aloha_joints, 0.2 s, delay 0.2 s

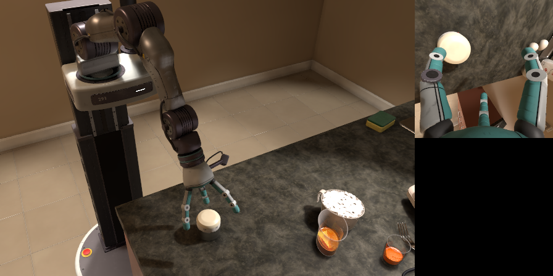R joints -11 60 90 1 28, 574 98 1030, 47 9 -88, 85 -33 42, 119, tips 0 -69 123, 59 34 123, -59 34 123. Torso joints 841. Camera 1091 -188 1696, -70 38 -60, 47 88 1
[-0.186, 1.052, 1.569, 0.022, 0.497, 1.00, 0.000, -0.069, 0.123, 0.059, 0.034, 0.123, -0.059, 0.034, 0.123, 0.841]

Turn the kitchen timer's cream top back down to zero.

[-0.178, 1.057, 1.557, 0.030, 0.489, 1.00, 0.000, -0.069, 0.123, 0.059, 0.034, 0.123, -0.059, 0.034, 0.123, 0.841]
